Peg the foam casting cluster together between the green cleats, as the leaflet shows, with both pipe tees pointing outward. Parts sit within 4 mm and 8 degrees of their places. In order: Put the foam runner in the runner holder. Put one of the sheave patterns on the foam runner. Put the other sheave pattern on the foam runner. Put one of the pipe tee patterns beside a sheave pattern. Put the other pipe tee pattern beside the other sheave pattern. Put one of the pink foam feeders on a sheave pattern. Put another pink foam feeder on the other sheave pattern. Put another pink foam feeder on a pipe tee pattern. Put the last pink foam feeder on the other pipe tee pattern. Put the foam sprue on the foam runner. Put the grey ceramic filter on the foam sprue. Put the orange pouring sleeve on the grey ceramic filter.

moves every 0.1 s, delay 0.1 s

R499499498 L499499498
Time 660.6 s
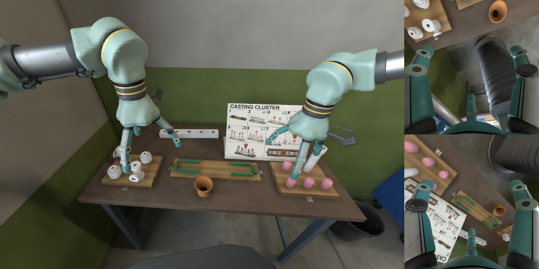C539 R570587334500600500401500486142t500418647i571541647m429541647e610501282 L462573330500600500599500514142t500582647i571459647m429459647e400522298 E492538

B501500497
B505500488
B510500476
R500499501 B514500464
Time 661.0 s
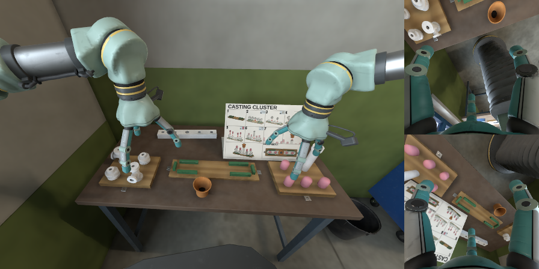C539 R570587334500600500401500486142t500418647i571541647m429541647e611501284 L462573330500600500599500514142t500582647i571459647m429459647e400522299 E492538

L500500502 B519499453
B523499444
B526499436
B528499429
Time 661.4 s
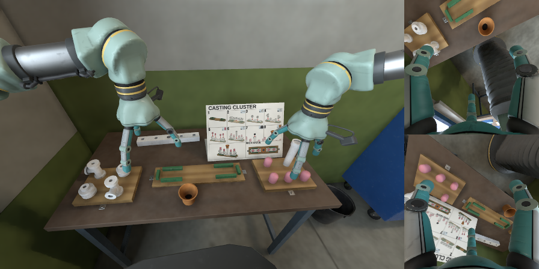C539 R570587334500600500401500486142t500418647i571541647m429541647e610501283 L462573330500600499599500514142t500582647i571459647m429459647e401522298 E492538

B530498424
B531498422
B532498422
B531498423
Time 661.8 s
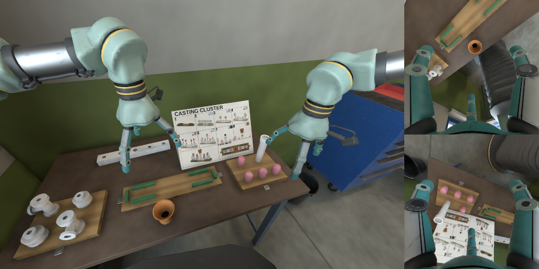C539 R570587334500600500401500486142t500418647i571541647m429541647e611501282 L462573330500600500599500514142t500582647i571459647m429459647e400522298 E492538

B530498426
B527499431
B525499438
B521499447
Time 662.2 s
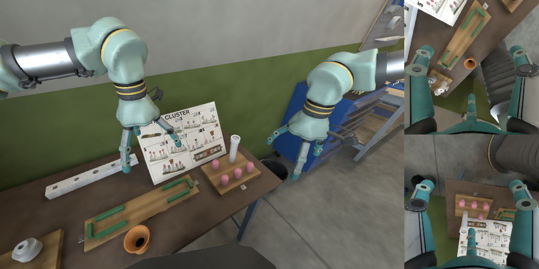C539 R570587333500600500401500486142t500418647i571541647m429541647e611501281 L462573329500600499599500514142t500582647i571459647m429459647e400522297 E492538

B517499457
B513500468
B508500479
hold
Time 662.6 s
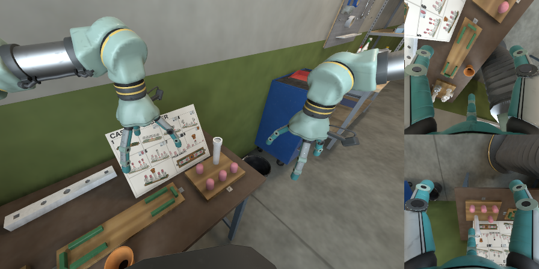C539 R570587333499600500401499486142t500418647i571541647m429541647e610501281 L462573329500600499599501514142t500582647i571459647m429459647e400522297 E492538

hold
hold
hold
hold
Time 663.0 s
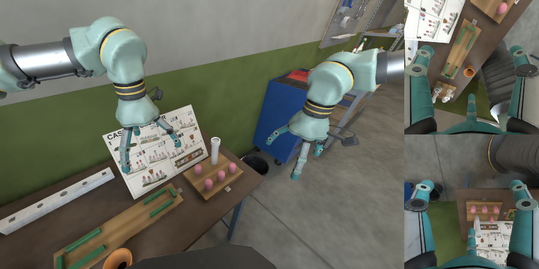C539 R570587333500600500401500486142t500418647i571541647m429541647e611501282 L462573330500600500599500514142t500582647i571459647m429459647e400522298 E492538

hold
E508502
E531509
L499498497 E564518
